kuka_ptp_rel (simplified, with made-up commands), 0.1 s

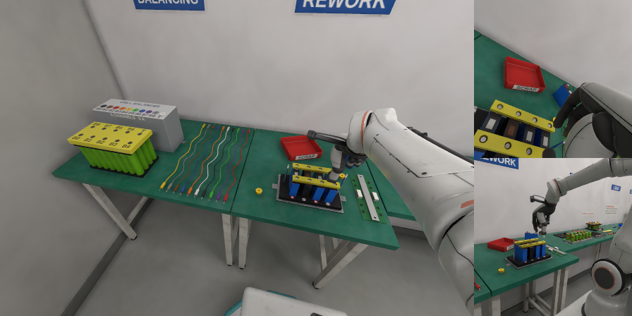R joints 4 -18 124 -25 43 8, 532 -49 161, 3 -3 -100, 96 -27 4, 24, tips 23 34 155, 24 96 157, 8 62 105, -14 57 94, -30 55 85. Torso joints 353. Base. Camera 22 175 626, 72 16 -67, 22 -98 0

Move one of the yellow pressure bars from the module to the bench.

PTP_REL {A1 0.24, A2 0.21, A3 0.79, A4 6.09, A5 -0.71, A6 -8.39}
GRIP(20.2)
SET_thumb({thumb_x 0.3, thumb_y 2.0, thumb_z -0.2})
